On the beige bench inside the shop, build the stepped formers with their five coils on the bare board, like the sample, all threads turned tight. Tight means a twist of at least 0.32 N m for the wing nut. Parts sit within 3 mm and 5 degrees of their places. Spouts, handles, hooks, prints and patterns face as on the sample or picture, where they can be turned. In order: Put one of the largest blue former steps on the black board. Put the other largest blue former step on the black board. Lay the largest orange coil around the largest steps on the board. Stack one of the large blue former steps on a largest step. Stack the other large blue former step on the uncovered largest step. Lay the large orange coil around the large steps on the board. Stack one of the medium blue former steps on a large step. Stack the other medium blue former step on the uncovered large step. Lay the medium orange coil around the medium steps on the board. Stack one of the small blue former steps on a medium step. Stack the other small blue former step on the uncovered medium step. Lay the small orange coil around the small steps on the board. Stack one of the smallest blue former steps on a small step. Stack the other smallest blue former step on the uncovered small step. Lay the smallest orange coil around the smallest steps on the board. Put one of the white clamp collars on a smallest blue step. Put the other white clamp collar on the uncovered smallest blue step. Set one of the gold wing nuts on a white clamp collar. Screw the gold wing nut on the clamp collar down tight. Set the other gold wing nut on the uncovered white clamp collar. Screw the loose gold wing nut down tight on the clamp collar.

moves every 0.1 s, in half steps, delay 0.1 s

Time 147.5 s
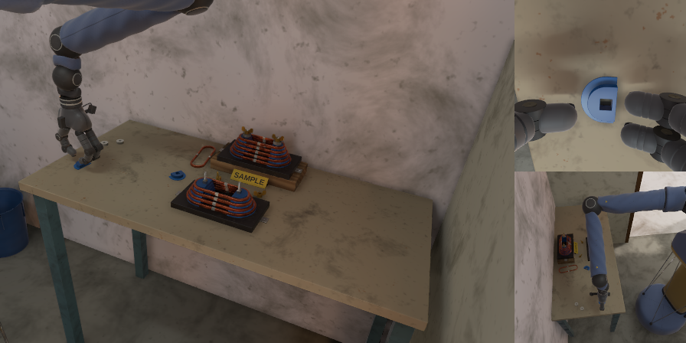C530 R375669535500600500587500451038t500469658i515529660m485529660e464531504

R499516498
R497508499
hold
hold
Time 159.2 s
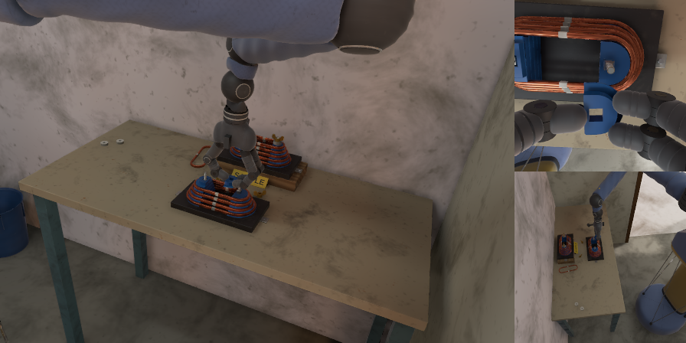C530 R496646480500600500593500463019t500477658i515519660m485518660e534516389

R522502525500504500500
R525510530500504500500
R523518526501504497500
R513524516
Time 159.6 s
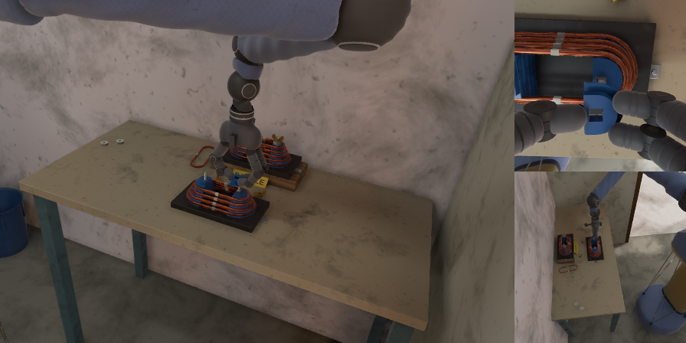C530 R500646484500600500592500461019t500477658i515519660m485518660e534516393

R501526502
R498526496
R496526497t500508498m500492496
R496522500
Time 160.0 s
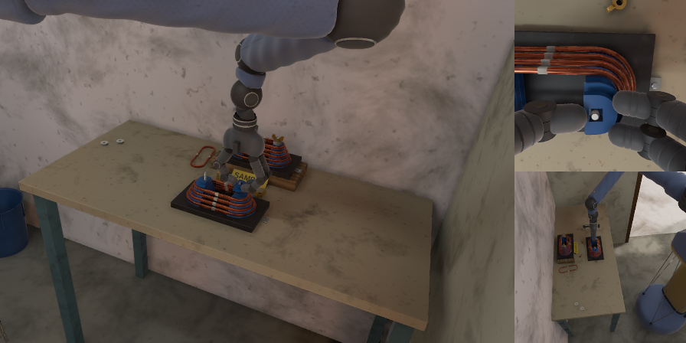C530 R503653487501600500592499460019t500477658i515519660m485518660e534516397

R496516500
R496508500
hold
hold
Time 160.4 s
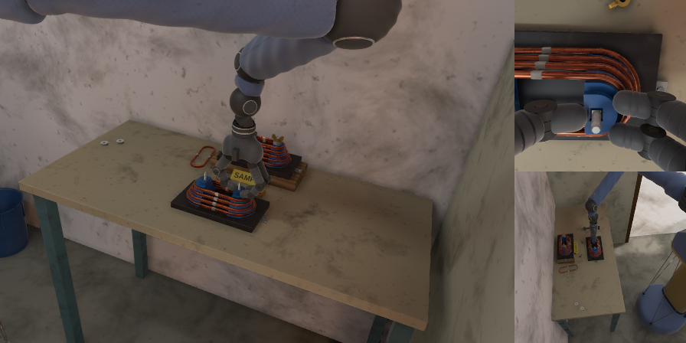C530 R502657487501600500592499460019t500478659i515520661m485518660e534517399

hold
R496498497t500505498i500493497m500494497
Rt500502499i500498499m500498499
R496496497t500499500i500501500m500501500
R497492499t500498500i500502500m500502500
R497476499t500496500i500503500m500503500
R495456503t500495500i500504500m500505500
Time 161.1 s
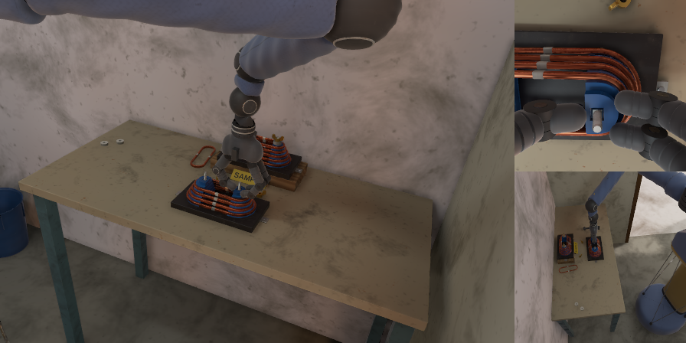C530 R502657487501600500592499460021t500477659i515521661m485519661e534517399

R483444518500498500500i500506500m500507500
R469444539498494501500
R450460572498490501500i500502500
R435486595498488501500i500500499
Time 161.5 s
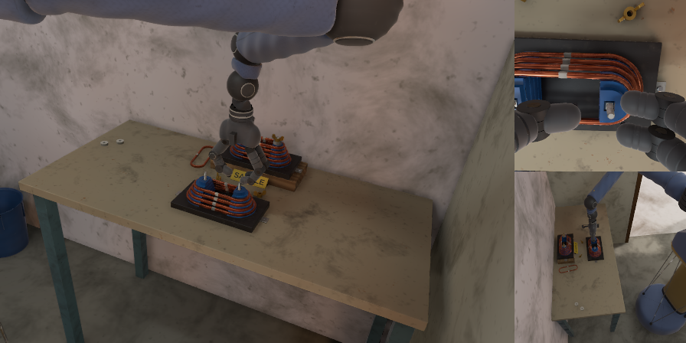C530 R499647492501600501592499462032t500472659i515527661m485526661e533515401

R426508607500488500500
R424524608500488500500e462498638
R423530606501486502500
R425532606501488502500
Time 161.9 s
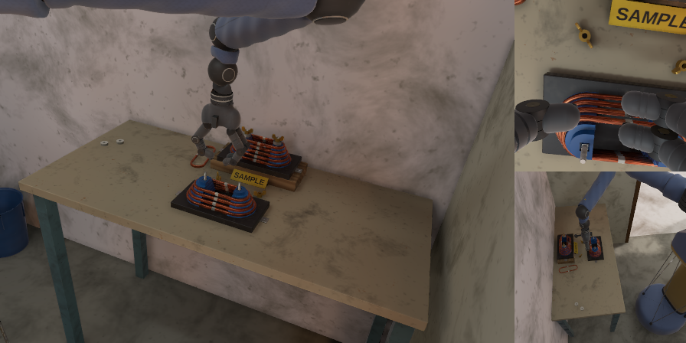C530 R484648515500600499596499470033t500471659i515527660m485527661e527514429

R427536606502492499500
R432538611
R441538611e430524612
R453538608e430524598
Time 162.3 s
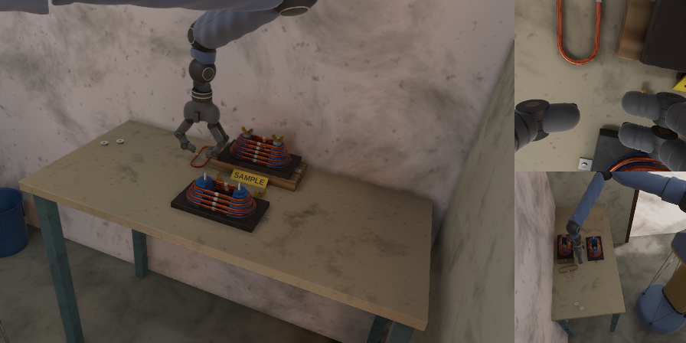C530 R468657539500600499597500477033t500471659i515527660m485527661e514518457

R471532595503500501500e436528584
R487526575
R500516552
R505510531
